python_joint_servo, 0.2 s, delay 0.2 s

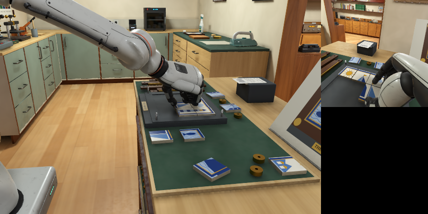R joints -15 -3 122 50 17 -28, 607 253 57, 12 50 -85, 99 0 14, 23, tips 21 35 177, 21 98 178, 9 61 105, -14 57 94, -30 56 84. Torso joints 330. Base. Camera 421 -562 346, 12 93 -36, 99 -13 1
arm.servo_j([-0.266, -0.053, 2.128, 0.872, 0.297, -0.490])
arm.gripper.move(0.023)
arm.move_thumb(0.021, 0.035, 0.177)
arm.move_index(0.021, 0.098, 0.178)
arm.move_middle(0.009, 0.061, 0.105)
arm.move_ring(-0.014, 0.057, 0.094)
arm.move_little(-0.030, 0.056, 0.084)
torso.move(0.330)
base.move(0.000, 0.000, 0.000)

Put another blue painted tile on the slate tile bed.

arm.servo_j([-0.265, -0.053, 2.124, 0.867, 0.299, -0.485])
arm.gripper.move(0.022)
arm.move_thumb(0.021, 0.036, 0.176)
arm.move_index(0.021, 0.097, 0.178)
arm.move_middle(0.008, 0.062, 0.105)
